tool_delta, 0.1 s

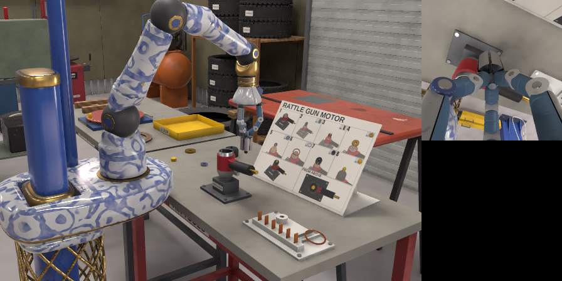R 120 424 1462, 2 100 -3, 47 -4 -88, 6, tips 0 -11 145, 10 5 145, -10 6 145. Base. Camera 637, 0 30 95, 100 0 0

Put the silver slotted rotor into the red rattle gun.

R468493470498499498494t500514492i481492488m519489487 B500500500
